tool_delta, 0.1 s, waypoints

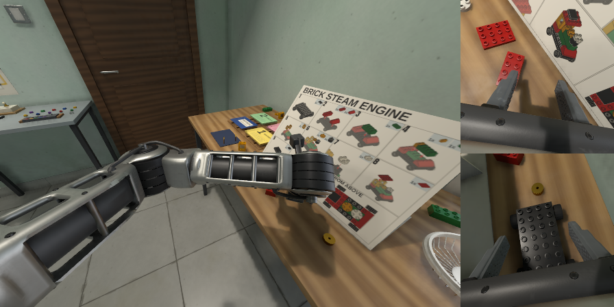R 513 324 410, -27 75 60, 91 0 41, 88. L 170 322 312, 21 75 62, 94 0 -33, 56. Base. Camera 1132, 0 57 82, 100 0 0

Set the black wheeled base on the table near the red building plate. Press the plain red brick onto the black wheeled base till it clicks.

R488500513500500500500 L516480498499500498500 B501500500
